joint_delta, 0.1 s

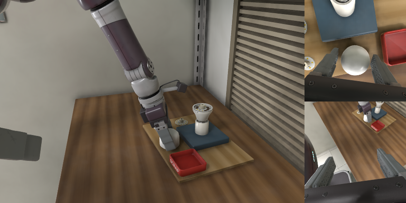R joints 0 -16 22 146 85 48 26, 278 -10 267, 24 74 -63, 97 -20 13, 94. L joints 25 38 29 89 50 10 106, 500 370 35, 34 0 -94, 0 -100 0, 73. Torso joints 750. Camera 482 -258 434, -4 91 -41, 100 2 -4

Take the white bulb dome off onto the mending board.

L499498503499503499497500
